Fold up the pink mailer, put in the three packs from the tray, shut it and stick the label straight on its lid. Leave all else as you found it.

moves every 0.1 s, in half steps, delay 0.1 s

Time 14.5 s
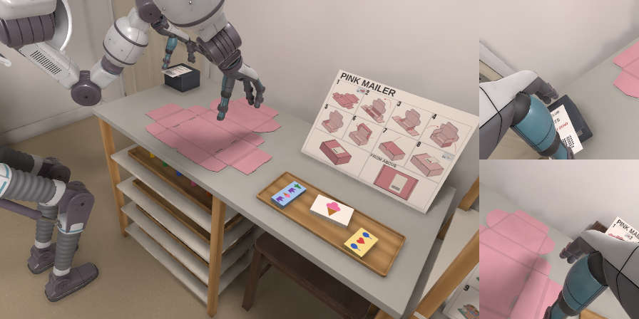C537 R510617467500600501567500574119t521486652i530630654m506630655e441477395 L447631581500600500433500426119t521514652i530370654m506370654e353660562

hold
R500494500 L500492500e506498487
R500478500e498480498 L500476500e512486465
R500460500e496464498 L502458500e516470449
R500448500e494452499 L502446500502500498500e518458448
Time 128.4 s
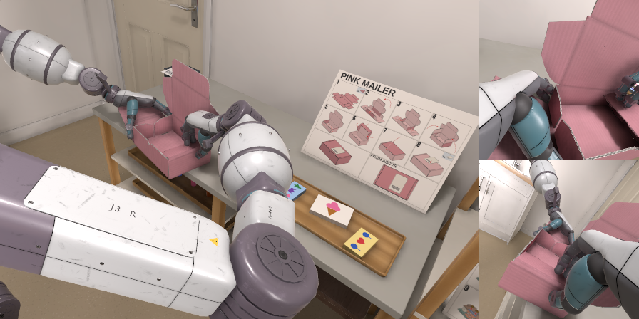C537 R479643448478594525438467571034t521531652i529584653m505587654e518595307 L441654484551564442425500434119t521528643i529361649m506363650e291574488

R504518498t500503500 Lt501500500
R502512498498500498500i500498500
Rt499500501i500499501
Rt500499500
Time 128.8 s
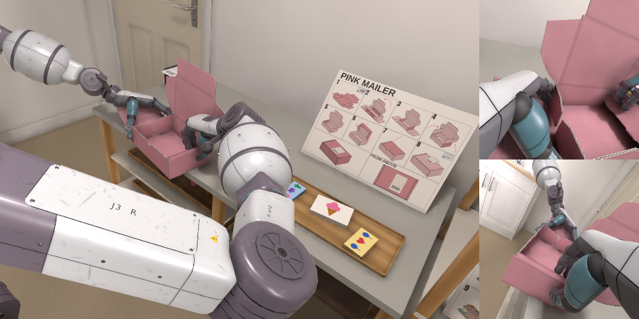C537 R480645448480595523437470572031t522533652i529583654m505586654e518595307 L441654484551564442425500434119t522529642i530359648m506362650e291574488

Rt500499500i500501500
Rt500499500
R500504502498500500500i500501500m500501500
R500506502491500493500t500499500
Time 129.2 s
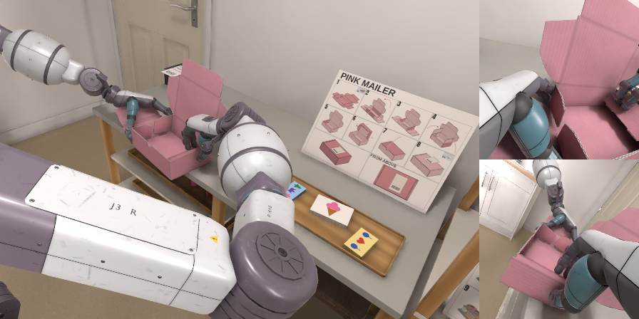C537 R480646448480595523437470572034t521531653i529584654m505586654e518595307 L441654484551564442425500434119t522529642i529362649m506362650e291574488

R498508504485500488500e509474527
R495512506480500482500 Lm500499500
R495518506476500479500
R493526505476500479500t501500500
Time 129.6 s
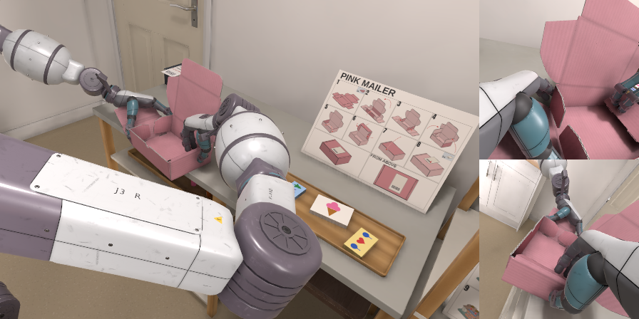C537 R480647448489599512435484574036t521530653i529585654m505588654e519590312 L442654484550564442425500434119t522529642i529363649m506362650e291574488

R496532504476500479500t501502500
R498536502478500481500t501506500i500497500m501496500
R502538500480500484500t501508499
R504538496485500490500
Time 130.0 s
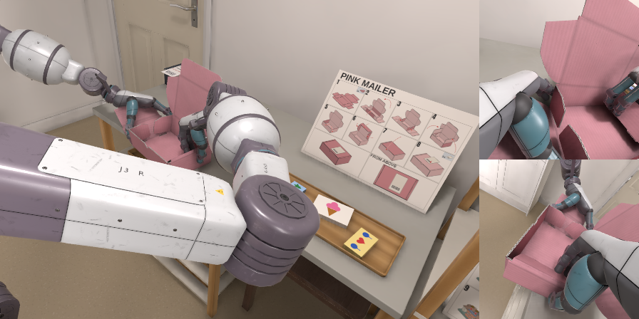C537 R479649450502600499434502575041t521527654i530585654m506590653e520587322 L441654484550564442425500434119t522529642i529362649m506361650e291574488

Lt499497502i501496497m500497498
Rm500496501
Lt501497502i501496497
R507536493 Lt500498501i500499499
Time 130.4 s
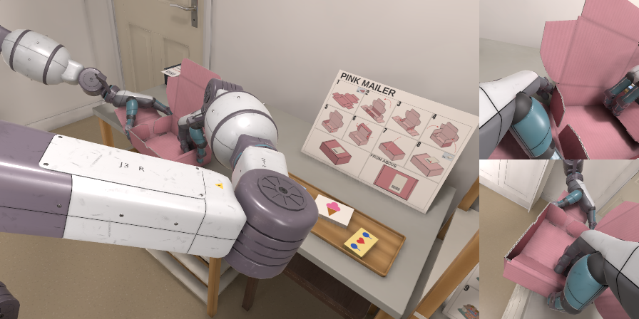C537 R479649450504600497434505575040t521526654i530584654m506589653e520586324 L441654484550564442425500434119t521526644i530359646m506359648e291574488

R505530494 L504502502t503499501
R504524496494500499500 L506502501t501499501i500501501
R502518498496500500500 L506500499
R500512498 L506500499
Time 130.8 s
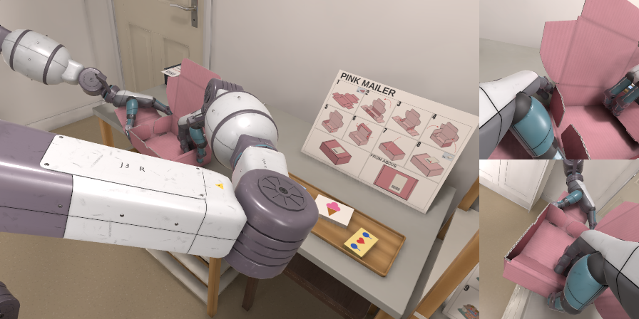C537 R479649450504600498433504575041t522525654i530584654m506589653e520586324 L441654484550564442425500434119t521526645i530358646m506359648e291574488

R500506500498500500500e504490504
R498502502e504492504 L504502500
R500500502 Lt503498501
hold
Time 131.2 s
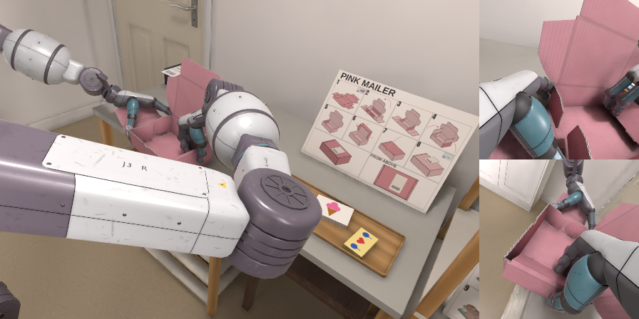C537 R479649450504600498433504574041t521525654i530584654m506588654e520585324 L442654483550564442424500435119t520526645i530359647m506359648e292574488

Lt503497501
Rt501509499
Rt500508499i500499500m500497500 Lt502497501i500503501m500502501
Rt500507499i500501500m500498500 Lt501495503i500504503m500504503
Lt500497502i500502501m500501501
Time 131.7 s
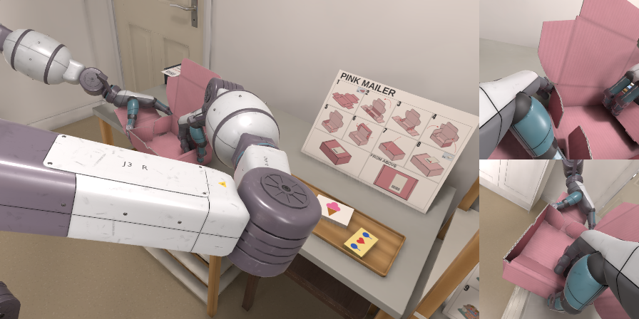C537 R479649450504600498433504574042t521524654i530584654m506588655e520585324 L442654483550564442424500435119t521525645i530360647m506360648e292574488

Rt501507499 Lt501492503i500504502m500501500
Lt501485505i500510503m500504500
Lt501480505i500513503m500506500
Lt501481505i500512503
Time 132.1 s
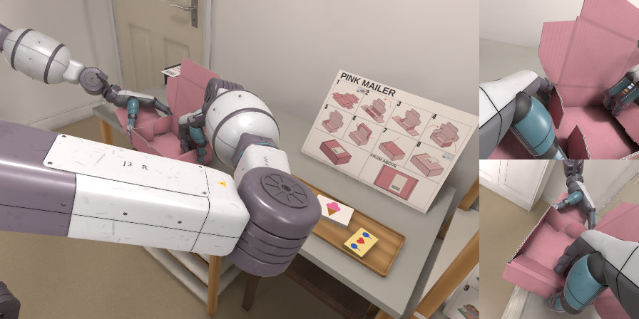C537 R479649450504600498433504574042t521524654i530585654m506588655e520585324 L442654484550564442424500435119t520522647i530364649m506363649e292573488

R498502500t501508499i500499500 Lt501481505
hold
hold
hold
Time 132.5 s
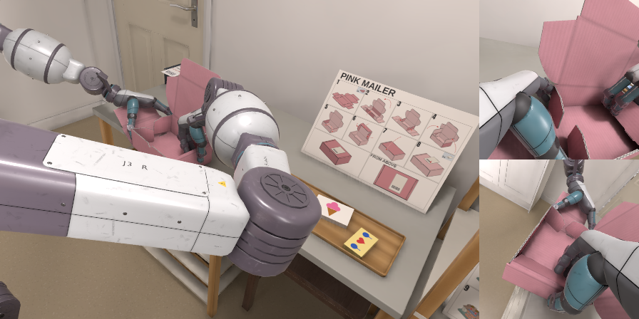C537 R479649450504600498433505574042t521524654i530585654m506588655e520585325 L442654483549564441424499435119t520520648i530365649m506367649e291573488

Lt501484503i500509503
hold
Lt501487502i500508503m500499500
Rt501507499i500501500 Lt501489502i500508503
Lt501490502i500507503m500498500
Lt502500501i500500499m500492497
Rt501508499i500499500 Lt501513494i500488491m500486492
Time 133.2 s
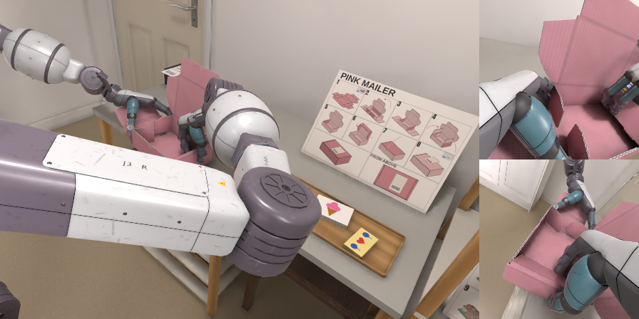C537 R479649450504600498433505575043t521523654i530585654m506588654e520585324 L442654483549564441424499435119t520518649i530362648m506366649e291574488

Rt501510499 Lt501521486i500482487m500483488
Rt502510499i500498500 Lt500520484i500484488
Lt497513484i500491492m500490492
Rt501508499m500497499 Lt500505492i500496497
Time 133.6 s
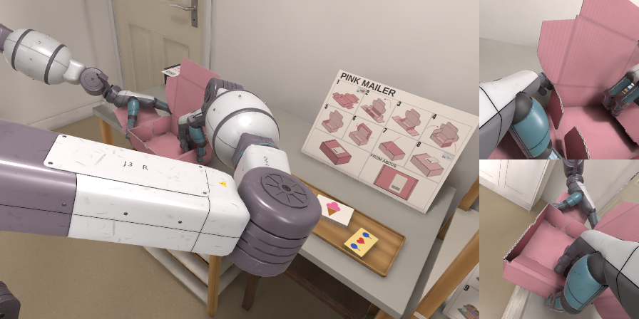C537 R478649450504600498433504574042t521525654i530585655m506589655e520585325 L442654483550564442424500434119t521537638i530346636m506348638e292573488

Rt501506499i500499500 Lt502501498i500498499
Lt504501500
Rt500505499
Ri500499500m500498500
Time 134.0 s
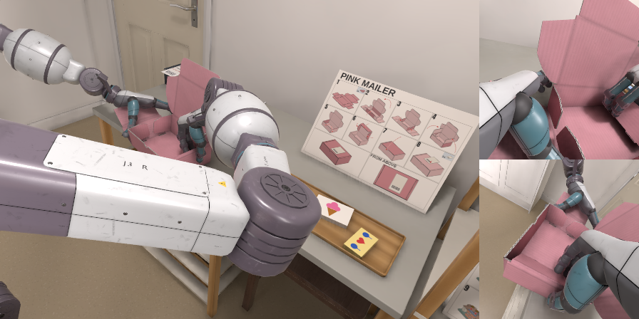C537 R478649450504600497433504574041t522525654i530586655m506589655e520585325 L442654484550564442425500434119t521541632i530342633m506342634e292573489

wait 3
L500500498
Ri500500499 L503502492500496500500
L501502490500492500500
L494498495500490500500
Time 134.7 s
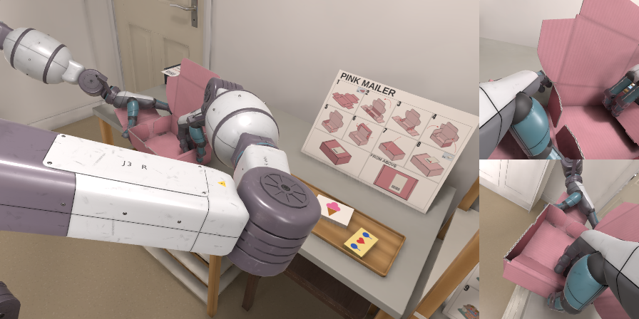C537 R478649450504600497433505574042t521525654i530586654m506589655e520585325 L442654483552564443426500433119t521541632i530342633m506342634e293571489

Rt501509499i500498500m500497499 L491498493500488500500
Rt501512498i500495500m500496499 L489500495500486500500
Rt501513498i500495499m500495499 L494500497502490502500
Rt501511498i500496499 L500502496502494502500e522474504
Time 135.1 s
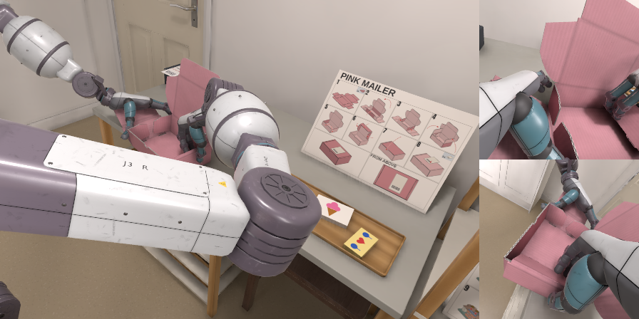C537 R478649450504600497433504574040t521526654i530585654m506589655e520585325 L441654482557564448432500426119t521542632i530342633m506342634e303552494

Rt500509498i500497499m500496499 L507500495
Rt500508499i500499500 L507502491t501500500
Rt501508499m500497499 L507500493
hold
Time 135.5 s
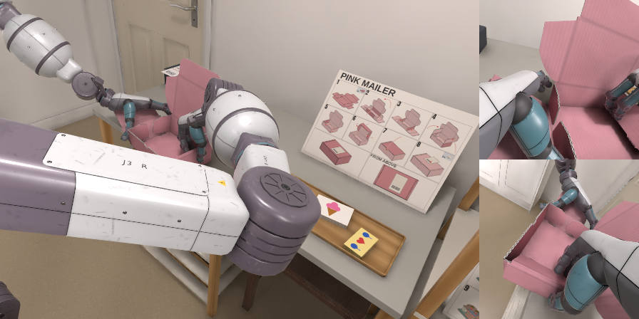C537 R478649450504600497433505574041t520526654i530584654m506589655e520585325 L441654481557564449433500426119t520543631i530342633m506342634e305549494

Lt502499501
hold
Rt502508499 Lt502498501i500502502m500501501
Lt502495504i500506505m500504504
Lt501492509i500509508m500508508
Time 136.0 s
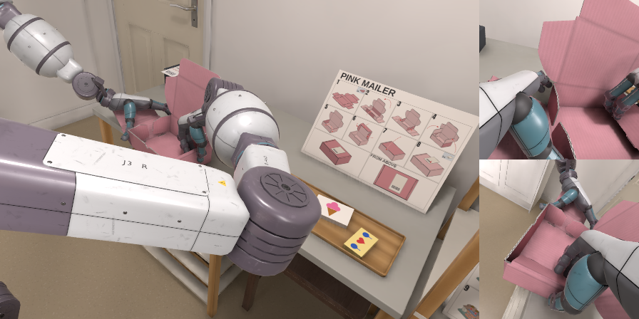C537 R479649450504600497433505574041t520525654i530584654m506589655e520585325 L441654480557564449433500426119t520542631i530344634m506343634e306548494

Lt501489510i500511509m500510509
Lt501487510i500511509m500511509
Lt502491507i500511508m500511508
Lt502500500i500503502m500505504
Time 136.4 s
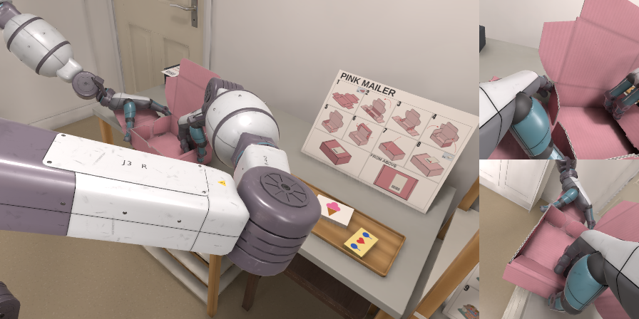C537 R479649450504600497433505574041t520525654i530584654m506588654e520585325 L441654480556564449433500426119t520536639i530355645m506355645e305549494

Lt502503496i500501499m500505503
L504504496t502497501i500508503m500501499
Lt501494503
Lt501493504i500506503
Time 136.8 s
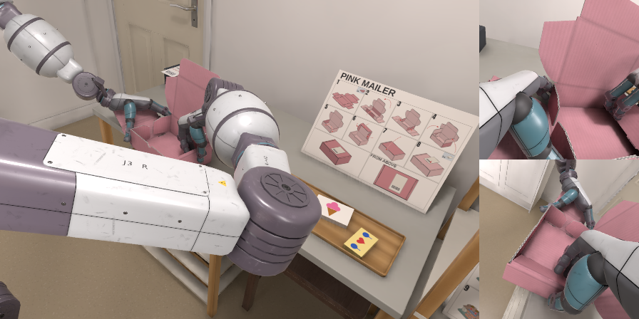C537 R479649450504600497433505574041t521525654i530584654m506588654e520585325 L442654480557564449433500426119t520537638i530357646m506361648e306548494

Li500506503
Li500509504
Li500511505
hold
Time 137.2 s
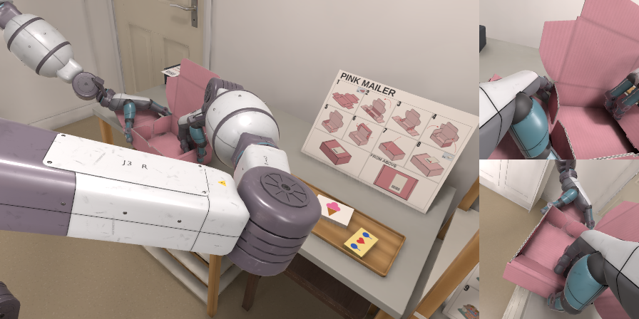C537 R479649450504600497433505574040t521525654i530584654m506587654e520585325 L441654480557564449433500426119t520530642i530356646m506360647e306548494

Rt501508499m500500501 Lt501500501m500501501e494508499
Rt501507499 L502502496t501499501i499508503
Ri500501500 Lt502498501m500502501
L503502494t501492503i499512505m500505502e494506499
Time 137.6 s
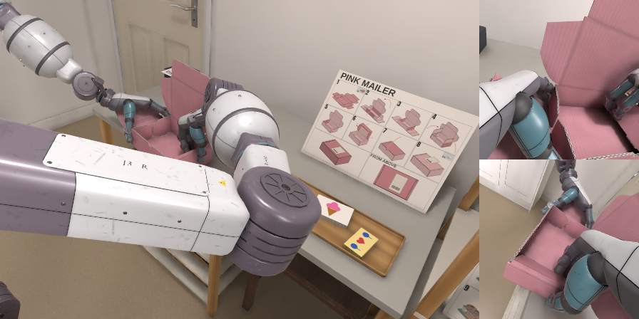C537 R479649450504600497433505574040t521525654i530584654m506587655e520585325 L441654480557564449433501426119t520530642i530360647m506361648e305550494

Rt501506499 Lt501492504i500513506m500506503e492508499
Rm500500499 L502502496
Lt502493502i500515505
Rt502508499i500499500 Lt502492503i499516506m500502501
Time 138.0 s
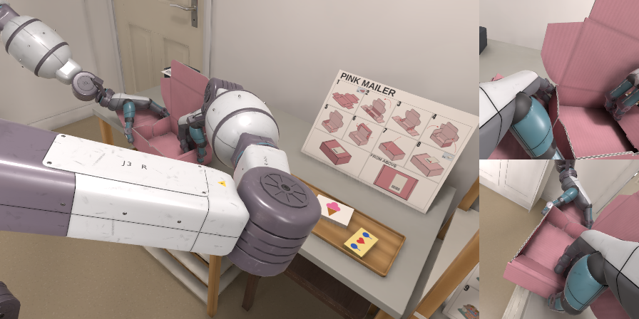C537 R479649450504600497433505575042t521524654i530585654m506588655e520585325 L441654480558564450433501425119t520526644i530360648m506366651e303551494

Rt502511499i500498500m500499500 Li499516505
Rt502514498i500496499m500498500 Lt501492503m500503501
Rt502513498 Lt501495502i499515505m500502500
Rt502511499i500498500 Lt501497501i499513505m500501500
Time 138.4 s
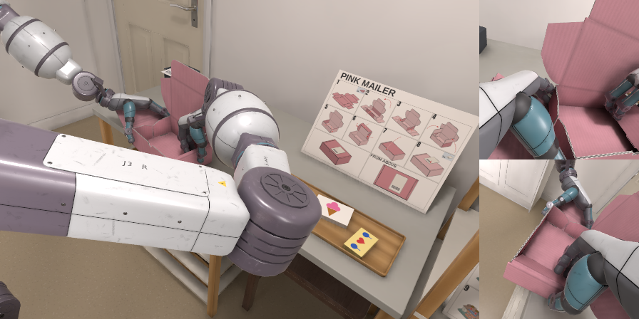C537 R479649450504600497434505575040t521525654i530583654m506587654e520585325 L441654480557564449433501425119t519525645i531360648m506367651e303551494

Rt502510499i500500501 Lt501499500i499512505m500500499
Rt502508499i500501500 Lt502500500i499511504m500499500
R498506502t502507499 Lt502500499
R500510500498498500500i500502500 Lm500499500
R502514496t502506499m500501500 Lt501499500i499513505
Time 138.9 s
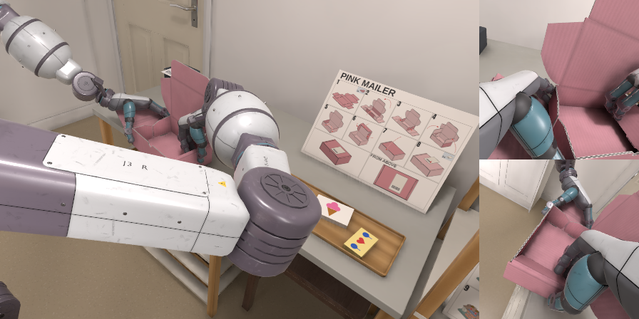C537 R479649450504600497433505574039t521525654i530584654m506586654e520585324 L441654480558564450433501425119t520527644i530360648m506366651e303551494

R504516496498496500500t501505499 Lt501495502i499516505m500502500
Lt501491504i499518506m500503501
Rt500504500i500499500m500501501
Rt500504500 Lt501493502i499516505
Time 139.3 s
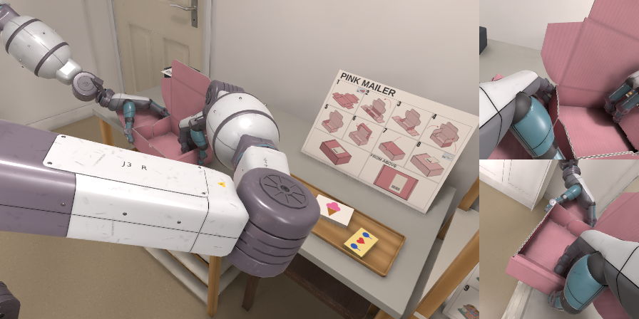C537 R480651449505600496432506573037t522528653i530585654m506585653e520585325 L441654480558564450434501425119t520526645i530360648m506367651e303551494

Rt500505500 Lt501495502i499515505m500501500
R500506500t500503500 Lt501498501i499513505m500500499
R502510498498498500500 Lt501499500i499512505m500499500
R504514498496498500500i500501500 Lt501499499i499512504
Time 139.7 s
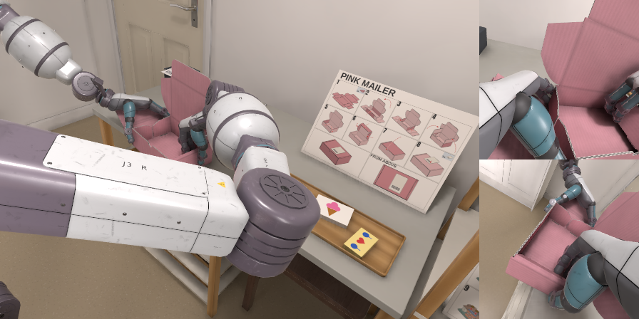C537 R480651449505600496432506573035t522529654i530584654m506584654e520585325 L441654480558564450434501425119t520527645i530360648m506367651e303551494

R504516496496498500500t500501499m500503501 Lt501500499m500499500
R506514497496498500500 Lt500499500
Rt499501500 Lt499496502i500515505m500501500
Lt499490504i499518506m500504500
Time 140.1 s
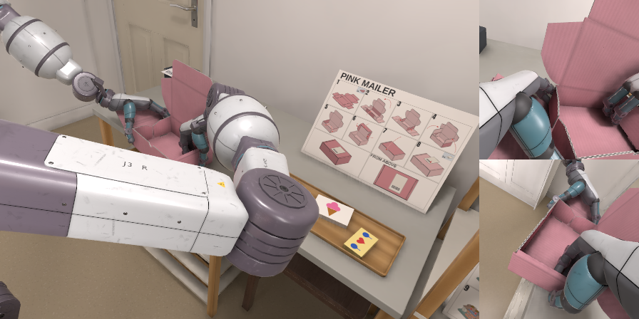C537 R481654448506600494431509572036t522530653i530586654m506587654e520586325 L442654480558564450434501425119t522527644i530361648m506366651e304551494

hold
Lt498492503i499517506m500502501
Rt500502500i500499500m500499500 Lt498495501i499515505m500499500
R502502498500498500500t501510498i500493499m500496499 Lt497497500i499515505
R504502496502498500500t502521495i500486497m500493498 Lt498499500i499513505m500498500
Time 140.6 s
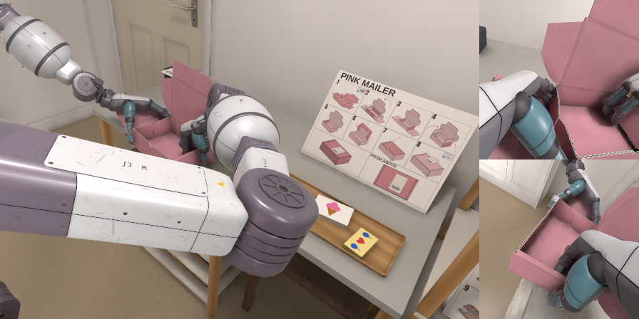C537 R481654448506600494431509572036t521530653i530586654m506587655e520586325 L442654480558564450434501425119t521526645i531360648m506368651e304551494

R504500496t503529491i500481495m501490497 Lt498500499i499512504
R504498498504498500500 Li499512504
R502496500504498502500t502524492i499487496m500493499 Lt500500499i499511504
R502494500506500505500i499487496m500495499 Lt500497501i500514505m501501500
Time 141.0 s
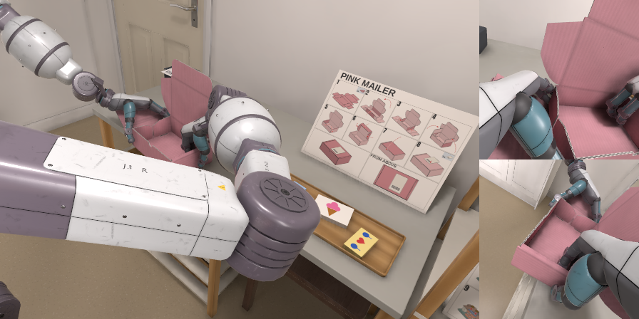C537 R482654447507600496430508571014t522542651i530575653m506578652e520586323 L441654480558564450434501425119t520527644i530360648m506367651e304551494

R502494500507500507500i499485495m500495499 Lt500492504i499518506m501503501
R502494500509500507500t502521492i500484494m500494498 Lt499490504i499519506m501504501
R502496498509498509500m500493498 Lt499489503i499521507m500506502
R502494498511498511500t502521493i500484495 Lt499490503i499518507
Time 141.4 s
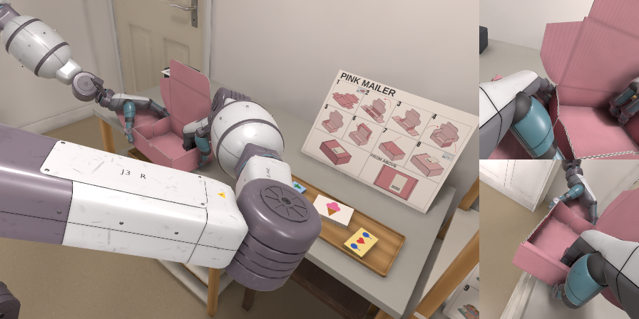C537 R483653447503600500430502571010t522544651i529575653m506576652e520587320 L441654480558564450434501425119t520526645i530361648m506368652e304551494

R502494498511500511500 Lt499494501i499517506m500503501
R502494498511500511500m500493497 Lt499497501i499516506m500500501
R502494498511500511500 Lt500499500i499514505m500499500
R504494498511500511500 Lt501500500i499512505m500497500
